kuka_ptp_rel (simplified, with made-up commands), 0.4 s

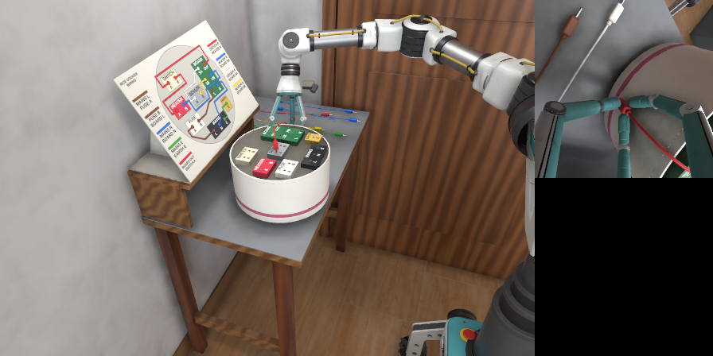R joints 110 49 -100 68 128 -85 -80, 695 -298 823, -10 52 -85, -8 85 53, 14, tips 0 -12 199, 12 7 199, -13 8 199. Torso joints 197. Base. Camera 351 764 1553, 29 -73 -61, -94 -32 -7

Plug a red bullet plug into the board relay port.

PTP_REL {A1 0.24, A2 0.03, A3 0.09, A4 0.13, A5 0.01, A6 -0.19, A7 0.25}
GRIP(0.0)
SET_thumb({thumb_x 0.0, thumb_y 8.9, thumb_z -2.7})
SET_index({index_x -8.4, index_y -4.9, index_z -3.4})
SET_middle({middle_x 8.7, middle_y -4.6, middle_z -3.3})
